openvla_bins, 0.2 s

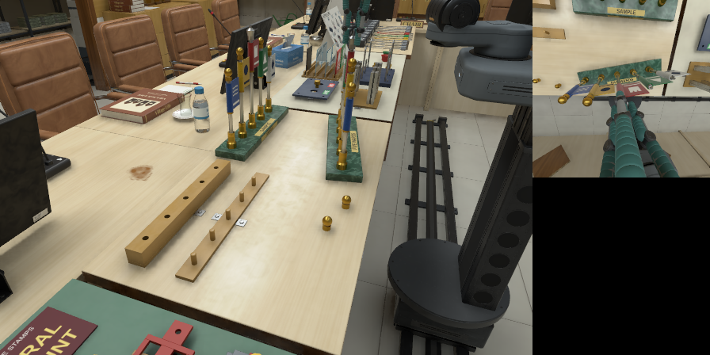R 238 -380 1015, -4 85 52, -41 -48 77, 23. Base. Camera 535, 0 -86 -52

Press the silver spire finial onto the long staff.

128 129 129 128 128 128 24 128 128 128
